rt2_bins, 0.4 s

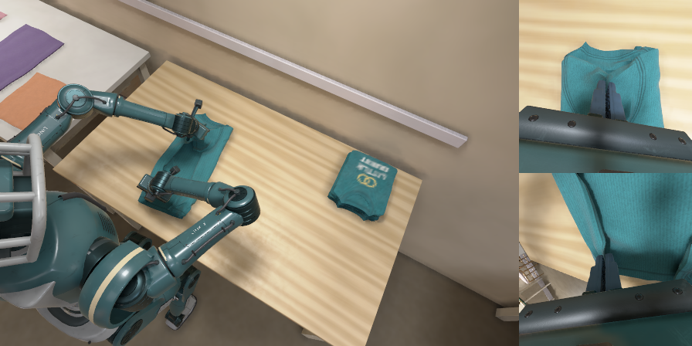R 310 48 835, -5 51 -86, 10 -85 -52, 3. L 632 33 874, 55 14 -82, -9 -97 -23, 3. Base. Camera 111 -490 1844, 42 20 -89, 49 -87 3

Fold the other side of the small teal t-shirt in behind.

0 129 119 120 137 128 128 244 130 108 102 144 129 114 240 128 128 128
